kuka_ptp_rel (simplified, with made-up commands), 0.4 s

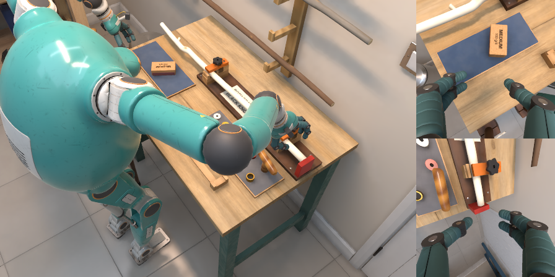R joints 70 114 -83 126 61 -46 65, 401 -497 937, 46 -20 -86, 84 -22 50, 46, tips 0 -32 145, 12 31 147, -12 31 146. L joints 77 99 -97 136 -116 34 -67, 349 289 863, 31 -28 -91, -66 -75 1, 66, tips 0 42 145, 12 -41 146, -12 -41 147. Torso joints 475. Base. Camera -255 -813 1849, 41 44 -80, 72 -69 0

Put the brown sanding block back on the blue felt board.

END
